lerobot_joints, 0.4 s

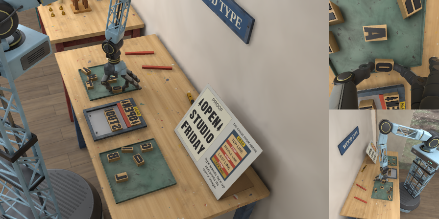R joints 29 71 12 115 58 -14 -33, 530 -150 892, 2 -3 -100, 65 -76 3, 48, tips 0 -37 176, 30 118 162, 0 35 178, -30 118 163. Torso joints 863. Base. Camera -603 -1003 2139, 64 31 -71, 49 -87 5
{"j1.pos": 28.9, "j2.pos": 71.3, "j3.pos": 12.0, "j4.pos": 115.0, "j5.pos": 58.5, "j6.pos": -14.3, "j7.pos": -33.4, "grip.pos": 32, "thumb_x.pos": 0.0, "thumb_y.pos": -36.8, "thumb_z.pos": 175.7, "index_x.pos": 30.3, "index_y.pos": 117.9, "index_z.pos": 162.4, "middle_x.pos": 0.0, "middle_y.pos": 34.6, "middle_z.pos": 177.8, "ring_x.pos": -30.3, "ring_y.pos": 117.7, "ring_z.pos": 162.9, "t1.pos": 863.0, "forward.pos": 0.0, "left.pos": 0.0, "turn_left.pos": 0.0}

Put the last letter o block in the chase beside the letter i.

{"j1.pos": 28.1, "j2.pos": 67.0, "j3.pos": 10.8, "j4.pos": 118.6, "j5.pos": 59.3, "j6.pos": -12.8, "j7.pos": -33.7, "grip.pos": 22, "thumb_x.pos": 0.0, "thumb_y.pos": -34.8, "thumb_z.pos": 176.0, "index_x.pos": 30.3, "index_y.pos": 115.8, "index_z.pos": 164.1, "middle_x.pos": 0.0, "middle_y.pos": 31.7, "middle_z.pos": 178.0, "ring_x.pos": -30.3, "ring_y.pos": 116.1, "ring_z.pos": 163.7, "t1.pos": 863.1, "forward.pos": 0.0, "left.pos": 0.0, "turn_left.pos": 0.0}
